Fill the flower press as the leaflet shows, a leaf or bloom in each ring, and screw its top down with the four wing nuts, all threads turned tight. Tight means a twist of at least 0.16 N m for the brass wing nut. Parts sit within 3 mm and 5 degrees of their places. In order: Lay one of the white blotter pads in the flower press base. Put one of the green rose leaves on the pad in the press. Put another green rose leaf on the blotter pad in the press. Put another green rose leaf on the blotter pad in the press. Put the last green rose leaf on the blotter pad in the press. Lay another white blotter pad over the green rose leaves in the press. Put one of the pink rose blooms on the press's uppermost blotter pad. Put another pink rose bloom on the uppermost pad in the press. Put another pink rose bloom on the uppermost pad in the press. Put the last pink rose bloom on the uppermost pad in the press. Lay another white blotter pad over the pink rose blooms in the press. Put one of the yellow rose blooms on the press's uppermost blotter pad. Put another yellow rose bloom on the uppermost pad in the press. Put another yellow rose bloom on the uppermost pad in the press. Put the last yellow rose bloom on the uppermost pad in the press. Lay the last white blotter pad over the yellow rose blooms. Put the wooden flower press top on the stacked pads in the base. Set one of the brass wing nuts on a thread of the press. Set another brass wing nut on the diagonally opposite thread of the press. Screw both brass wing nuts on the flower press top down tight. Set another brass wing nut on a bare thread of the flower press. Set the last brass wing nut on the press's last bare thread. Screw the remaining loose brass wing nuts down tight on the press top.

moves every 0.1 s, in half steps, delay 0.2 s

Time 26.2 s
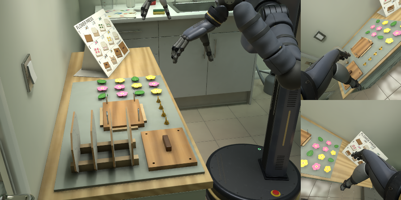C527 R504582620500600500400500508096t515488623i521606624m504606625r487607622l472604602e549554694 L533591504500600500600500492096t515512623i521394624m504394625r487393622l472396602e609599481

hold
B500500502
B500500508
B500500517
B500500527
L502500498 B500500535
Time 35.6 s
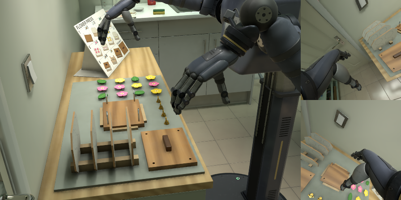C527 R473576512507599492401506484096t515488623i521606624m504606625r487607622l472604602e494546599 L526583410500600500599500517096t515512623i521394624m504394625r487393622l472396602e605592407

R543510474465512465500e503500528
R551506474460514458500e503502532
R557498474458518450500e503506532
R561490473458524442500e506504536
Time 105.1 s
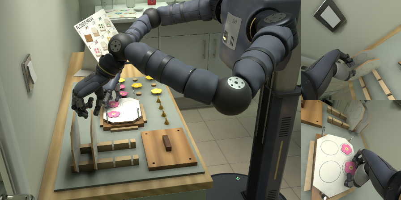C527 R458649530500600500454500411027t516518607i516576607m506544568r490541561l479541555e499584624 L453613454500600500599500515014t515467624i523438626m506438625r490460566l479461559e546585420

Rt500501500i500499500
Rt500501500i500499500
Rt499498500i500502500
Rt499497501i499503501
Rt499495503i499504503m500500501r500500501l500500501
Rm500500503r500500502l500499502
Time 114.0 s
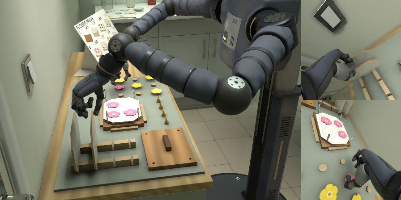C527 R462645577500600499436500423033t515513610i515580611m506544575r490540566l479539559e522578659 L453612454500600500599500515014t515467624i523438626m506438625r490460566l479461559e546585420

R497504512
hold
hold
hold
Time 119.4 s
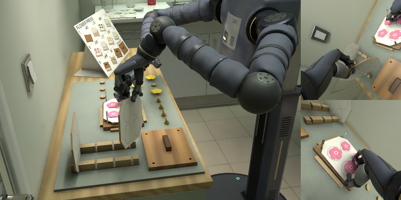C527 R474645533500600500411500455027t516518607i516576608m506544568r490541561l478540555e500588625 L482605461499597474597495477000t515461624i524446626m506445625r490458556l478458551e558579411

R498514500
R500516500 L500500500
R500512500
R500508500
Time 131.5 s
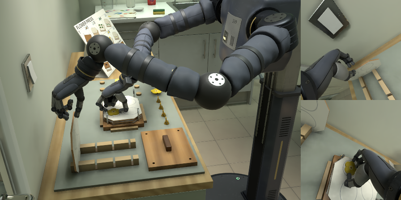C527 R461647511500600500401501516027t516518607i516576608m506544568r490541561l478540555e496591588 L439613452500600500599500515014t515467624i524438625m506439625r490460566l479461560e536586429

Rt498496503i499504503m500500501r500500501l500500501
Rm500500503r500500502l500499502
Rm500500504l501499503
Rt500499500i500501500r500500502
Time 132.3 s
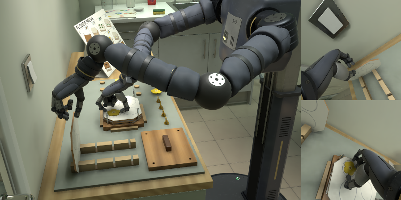C527 R461646512500600500401500516034t515513609i515580610m506543573r490541564l479539558e496591588 L439613452500600500599500515014t515467624i524438625m506439625r490460566l479461560e536586429

R498472590500478500500r500499501e501478610
R499470608500474500500r500500501e509470628
R499470616500470500500e524468637
R499474618500470500500e540472638
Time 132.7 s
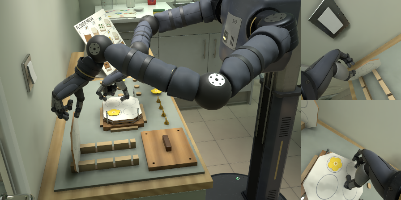C527 R460640527500600500400500503034t515513609i515581610m506543574r490540565l479539559e495588604 L439613452500600500599500515014t515467624i524438625m506439625r490460566l479461560e536586429

R499482620500470498500e554472632
R499492620500468498500 L500500500
R499502620500468500500
R499514620500470500500
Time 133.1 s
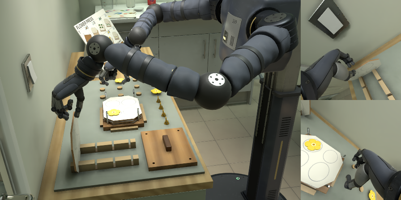C527 R459635554500600500402500479034t515513609i515581610m506543574r490540566l479539559e503581634 L439613452500600500599500515014t515467624i524438625m506439625r490460566l479461560e536586429

R499526620500470498500
R499536616500472498500
R499540610500472500500
R498540604500474500500e560486542
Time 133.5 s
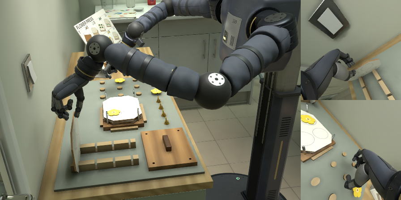C527 R459639580501600500410500457034t515513609i515581610m506543574r490540566l479539559e520578657 L439613452500600500599500515014t515467624i524438625m506439625r490460566l479461560e536586429

R498536586500478500500e541488526
R499526560500484502500e525492515
R499514534
R499504514500496500500
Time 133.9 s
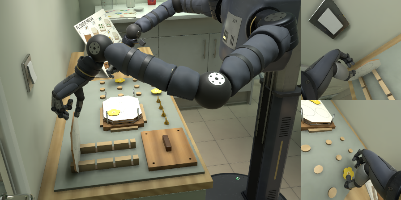C527 R458648602500600500420500441034t515513609i515581610m506543574r490540566l479539559e534575667 L439613452500600500599500515014t515467624i524438625m506439625r490460566l479461560e536586429

hold
hold
hold
R502514498
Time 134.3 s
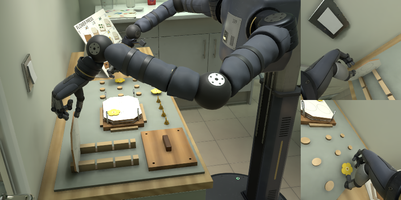C527 R458648604500600500421500439034t515513609i515581610m506543574r490540566l479539559e535575668 L439613452500600500599500515014t515467624i524438625m506439625r490460566l479461560e536586429

R502528498
R500530500
R500524500
R500512500
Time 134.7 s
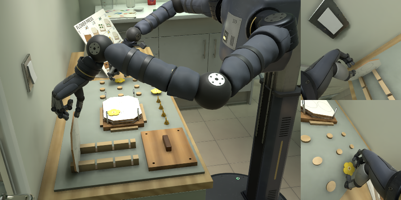C527 R458653604500600500421500439034t515513609i515581610m506543574r490540566l479539559e534576667 L439613452500600500599500515014t515467624i524438625m506439625r490460566l479461560e536586429

hold
hold
Rt501504497i501496497
Rt501506497i501495497
Rt501505498i501495498
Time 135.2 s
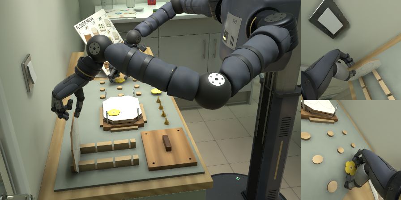C527 R458655604500600500421500439033t515513609i515580610m506543574r490540566l479539559e533577667 L439613452500600500599500515014t515467624i524438625m506439625r490460566l479461560e536586429

Rt501505500i501495500
Rt500501500i500499500
Rt500502499i500498499m500500499r500500499l500500499
Rm500500497r500500497l500500498
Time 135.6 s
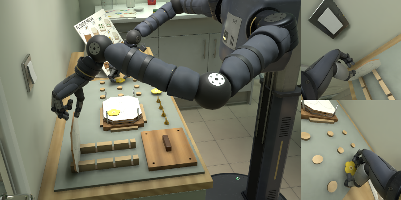C527 R458655604500600500421500439026t516518607i516576608m506543574r490540566l479539559e533577667 L439613452500600500599500515014t515467624i524438625m506439625r490460566l479461560e536586429

Rt500503499i500497499l501500497
R500498498m500500497r500500497
R500488492
R499474482500496500500m500500498r500501498l500501499
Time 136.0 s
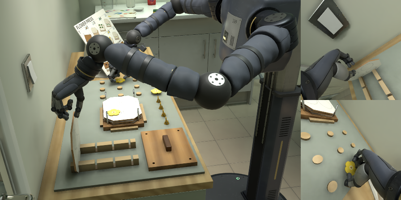C527 R458655604500600500421500439026t516519607i516576608m506543571r490540563l479539556e533577667 L439613452500600500599500515014t515467624i524438625m506439625r490460566l479461560e536586429

R498460456502492500500
R499450430502488500500
R500442410500486500500
R498436400500484500500e449490466
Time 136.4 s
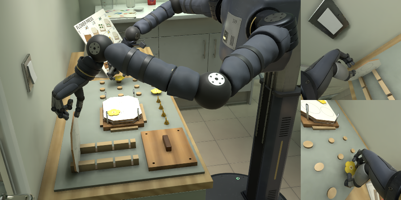C527 R458647595500600500424500435026t516519607i516576608m506543569r490541561l479540555e530576665 L439613452500600500599500515014t515467624i524438625m506439625r490460566l479461560e536586429

R497444392500482500500e440490456
R499458386500480500500e436496447
R499476382500480498500e431500435
R497488380498480500500e433504427
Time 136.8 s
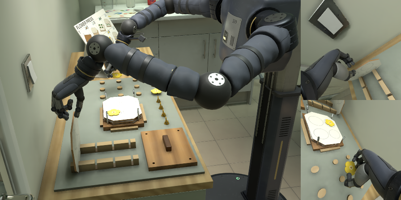C527 R458635571500600500434500425026t516519607i516576608m506543569r490541561l479540555e517575655 L439613452500600500599500515014t515467624i524438625m506439625r490460566l479461560e536586429

R497496378498478500500e437506421
R499504380500478500500
R499522392500482500500
R500538410498486502500
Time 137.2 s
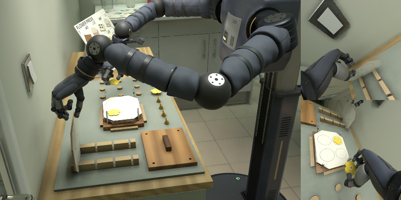C527 R458634544501600500447501415026t516519607i516576608m506543569r490541561l479540555e503576637 L439613452500600500599500515014t515467624i524438625m506439625r490460566l479461560e536586429

R500544444498490502500
R499538476
R500524494
hold
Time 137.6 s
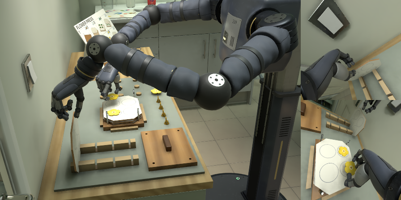C527 R458641530501600500454500411026t516519607i516576608m506543569r490541561l479540555e499581626 L439613452500600500599500515014t515467624i524438625m506439625r490460566l479461560e536586429

hold
hold
hold
hold
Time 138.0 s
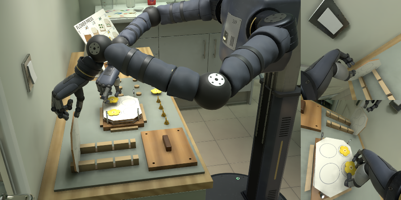C527 R458643530500600500453500411026t516519607i516576608m506543569r490541561l479540555e499582625 L439613452500600500599500515014t515467624i524438625m506439625r490460566l479461560e536586429

R500500502
hold
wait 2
R502508502
R502516502
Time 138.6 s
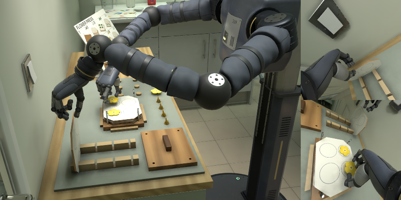C527 R458643530500600500453500411026t516519607i516576608m506543569r490541561l479540555e499582625 L439613452500600500599500515014t515467624i524438625m506439625r490460566l479461560e536586429

R502516500
R500512500
hold
R500502500
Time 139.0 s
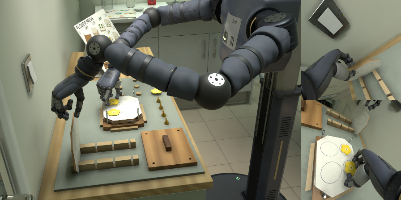C527 R458646530500600500453500411026t516519607i516576608m506543569r490541561l479540555e499584625 L439613452500600500599500515014t515467624i524438625m506439625r490460566l479461560e536586429

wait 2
Rt500501500i501498500
Rt499500500i500499500
Rt500498500i500502500
Rt500497501i499503501
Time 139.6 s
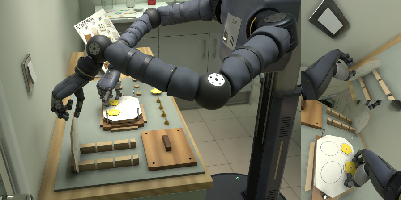C527 R458647530500600500453500411026t516518607i516576608m506543569r490541561l479540555e499584625 L439613452500600500599500515014t515467624i524438625m506439625r490460566l479461560e536586429

Rt500496503i499504503m500500501r500500501l500500501
Rm500500503r500500502l500500502
Rt499498501m500500504l500499503
Rr500500502
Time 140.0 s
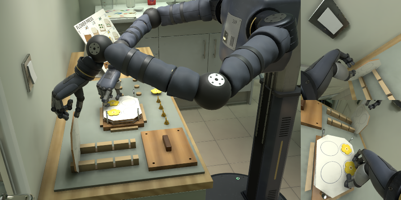C527 R458647530500600500453500411032t516515609i515579610m506543570r490541562l479540556e499584625 L439613452500600500599500515014t515467624i524438625m506439625r490460566l479461560e536586429

R502496502r500500502
R506486506i500501500
R519474517r500499501e505478522
R539466534m500500501r500499501l500500501
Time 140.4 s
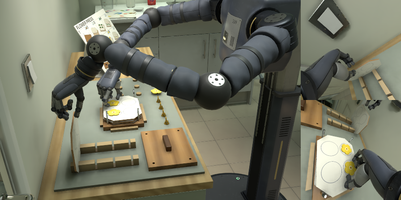C527 R459645531500600500453500412033t515514609i515580611m506543573r490541564l478539559e499584626 L439613452500600500599500515014t515467624i524438625m506439625r490460566l479461560e536586429

R558464554
R573460567m500500501r500500501
R581468573
R585484576
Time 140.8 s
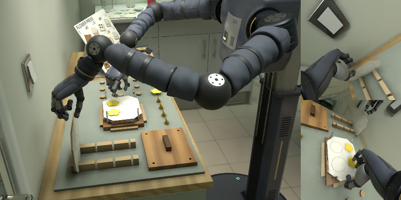C527 R470637542499600499453499412033t515514609i515581610m506543574r490540565l478539559e505578640 L439613452500600500599500515014t515467624i524438625m506439625r490460566l479461560e536586429

R585506576
R583528575502498498500
R579544569e573500563
R571550563e568498551
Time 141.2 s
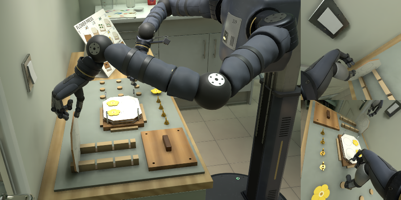C527 R489638559499600500454500411033t515514609i515581610m506543574r490540566l478539559e520578657 L439613452500600500599500515014t515467624i524438625m506439625r490460566l479461560e536586429

R556546550
R539534534
R521518519
R508506508
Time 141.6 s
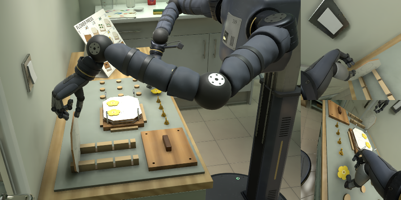C527 R500647570500600500454500411033t515514609i515581610m506543574r490540566l478539559e531578665 L439613452500600500599500515014t515467624i524438625m506439625r490460566l479461560e536586429

R502502500
hold
hold
hold
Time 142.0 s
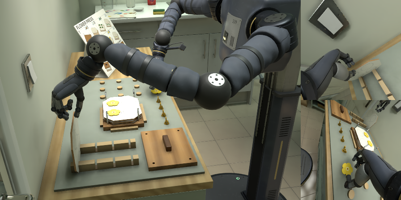C527 R502648571500600500454500411033t515514609i515581610m506543574r490540566l478539559e534578667 L439613452500600500599500515014t515467624i524438625m506439625r490460566l479461560e536586429

R500514500
R498528500
R500530500
R500524500
R500512502
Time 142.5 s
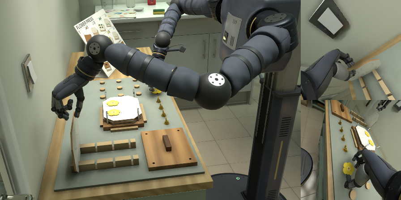C527 R502651571500600500454500411033t515514609i515581610m506543574r490540566l478539559e533579666 L439613452500600500599500515014t515467624i524438625m506439625r490460566l479461560e536586429

hold
R502500500
hold
Rt501504497i501496497
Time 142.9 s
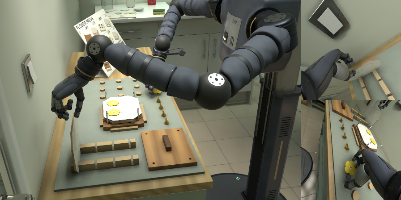C527 R502655571500600500454500411033t515514609i515581610m506543574r490540566l478539559e533580666 L439613452500600500599500515014t515467624i524438625m506439625r490460566l479461560e536586429

Rt501505497i501495497
Rt501505498i501495498
Rt501505500i501495500
Rt500501500i500499500
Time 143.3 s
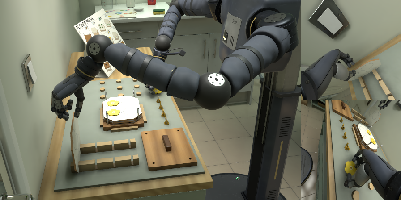C527 R502655571500600500454500411027t516518606i516576608m506543574r490540566l478539559e533580666 L439613452500600500599500515014t515467624i524438625m506439625r490460566l479461560e536586429

Rt500502499i500498499m500500498r500500499l501500499
Rt500502499m500500497r500500497l501500498
Rt500503499i500497499m500500497l501500497
R500498498m500500497r500500497
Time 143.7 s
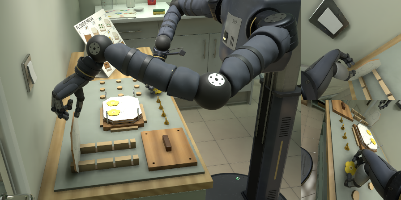C527 R502655571500600500454500411026t516518607i516576608m506543573r490540565l479539559e533580666 L439613452500600500599500515014t515467624i524438625m506439625r490460566l479461560e536586429

R498488494
R491476484m500500498r499501498l500501498
R482466463
R471460439
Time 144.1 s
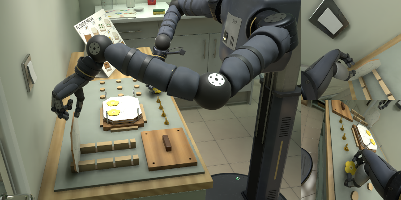C527 R501652570500600500454500411026t516519606i516576608m506544569r490540562l479540556e532580665 L439613452500600500599500515014t515467624i524438625m506439625r490460566l479461560e536586429

R463456420
R456454408e415500426
R454466400e414498416
R454482396
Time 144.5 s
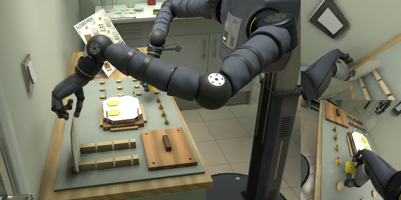C527 R495644556500600500454500411026t516519606i516576608m506543569r490541561l479540555e521581658 L439613452500600500599500515014t515467624i524438625m506439625r490460566l479461560e536586429

R452496396
R452506398
R456510402
R460512414
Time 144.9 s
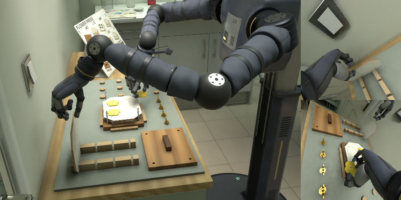C527 R483641530501600501454501411026t516519606i516576608m506543569r490541561l479540555e501583631 L439613452500600500599500515014t515467624i524438625m506439625r490460566l479461560e536586429

R469510435
R480506459
R491504482
R498502496
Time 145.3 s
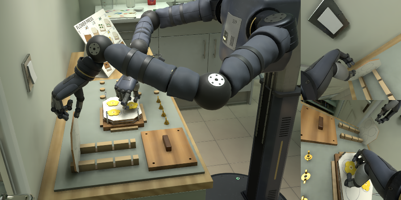C527 R477643514501600501454501411026t516519606i516576608m506543569r490541561l479540555e496586616 L439613452500600500599500515014t515467624i524438625m506439625r490460566l479461560e536586429

Re498492498
hold
hold
R500508502
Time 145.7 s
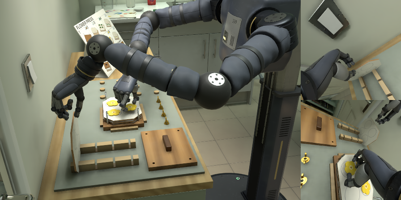C527 R476643514500600500454500411026t516519606i516576608m506543569r490541561l479540555e496585615 L439613452500600500599500515014t515467624i524438625m506439625r490460566l479461560e536586429

R500516502
R500516502
R500512500
R500506500
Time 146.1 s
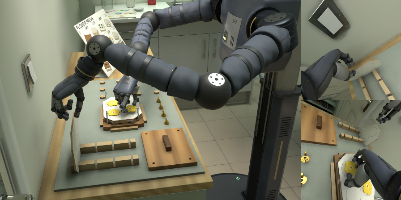C527 R477645514500600500454500411026t516519606i516576608m506543569r490541561l479540555e496586615 L439613452500600500599500515014t515467624i524438625m506439625r490460566l479461560e536586429

hold
hold
Rt500501500i501498500
Rt499500500i500499500
Rt500498500i500502500
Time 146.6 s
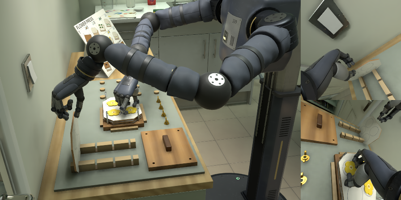C527 R477647514500600500454500411026t516519606i516576608m506543569r490541561l479540555e497587615 L439613452500600500599500515014t515467624i524438625m506439625r490460566l479461560e536586429

Rt500497501i499503501
Rt500496503i499504503m500500501r500500501l500500501
Rt499496503m500500503r500500502l500499502
Rm500500504l500498503
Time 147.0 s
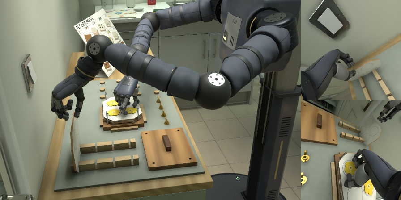C527 R477647514500600500454500411031t516516608i516579609m506543569r490541561l479541555e497587615 L439613452500600500599500515014t515467624i524438625m506439625r490460566l479461560e536586429

Rr500500502l501499503
R502496504500502500500m500500502r500500502
R502488508r500500502
R505480526500506500500
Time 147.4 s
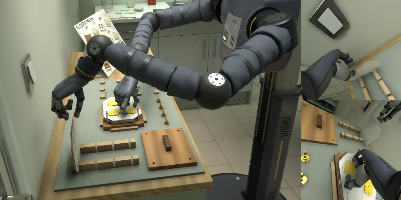C527 R477646514500600500453500411034t515513610i515580611m506543573r490541564l479539559e497587615 L439613452500600500599500515014t515467624i524438625m506439625r490460566l479461560e536586429

R512476552500510500500m500500501r500500501
R517474577500516500500
R522472597500520500500r500500501l500500501
R523472607500520500500
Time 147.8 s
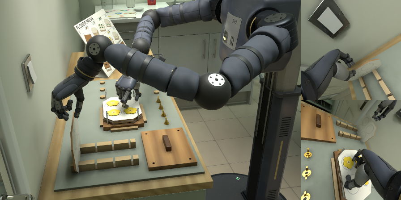C527 R479641525500600500447500415034t515513610i515580611m506543574r490541565l479539559e500585626 L439613452500600500599500515014t515467624i524438625m506439625r490460566l479461560e536586429

R525476611500522500500e554474594
R525480611502522498500
R525486611502522498500
R525494613500522498500
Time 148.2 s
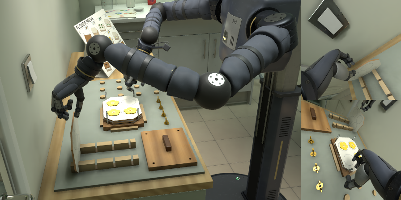C527 R483636546499600500435499424034t515513610i515580611m506543574r490541566l479539560e508581642 L439613452500600500599500515014t515467624i524438625m506439625r490460566l479461560e536586429

R525502613500522500500
R525510611502522500500
R525520609502522498500
R523530607500522498500
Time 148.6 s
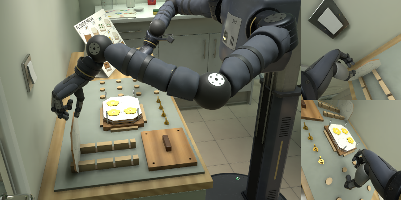C527 R488636574499600500421500438034t515513610i515580611m506543574r490541566l479539560e532576666 L439613452500600500599500515014t515467624i524438625m506439625r490460566l479461560e536586429

R523536607500522500500
R522538603500520500500
R522538595500518500500
R517532575502516500500
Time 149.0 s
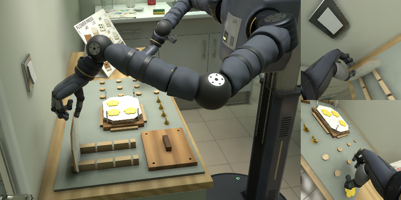C527 R493643598500600499412500452034t515513610i515580611m506543574r490541566l479539560e554570676 L439613452500600500599500515014t515467624i524438625m506439625r490460566l479461560e536586429

R512522552502512500500
R505512530500506500500
hold
R500502502
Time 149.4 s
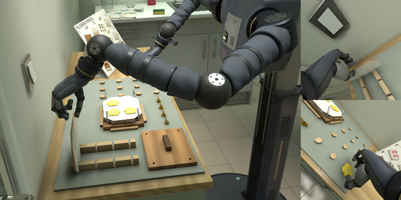C527 R496648610500600500408500460034t515513610i515580611m506543574r490541566l479539560e563566678 L439613452500600500599500515014t515467624i524438625m506439625r490460566l479461560e536586429

R500500500
hold
L500506500
L500516500
R500508500 L500522500
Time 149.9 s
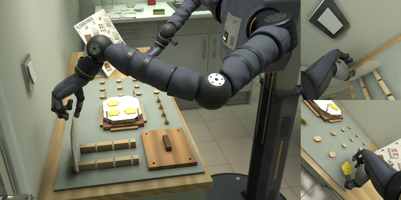C527 R496649611500600500408500460034t515513610i515580611m506543574r490541566l479539560e564565678 L439613452500600500599500515014t515467624i524438625m506439625r490460566l479461560e536586429

R500522500 L502524500500500502500
R500528500 L502524500
R500526498500502500500 L500520500
R500518500 L500514500
